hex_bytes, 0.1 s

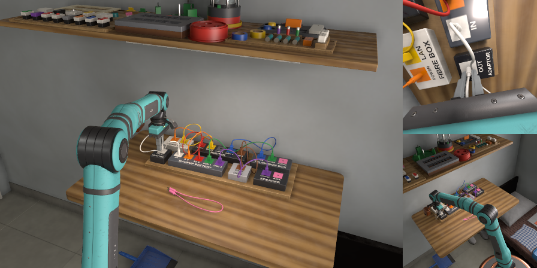R -182 798 1339, 0 100 0, -35 0 -94, 10. Base. Camera 864, 0 48 88, 100 -1 0

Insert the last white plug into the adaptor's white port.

8008037FC80E7FE801C6F800800800
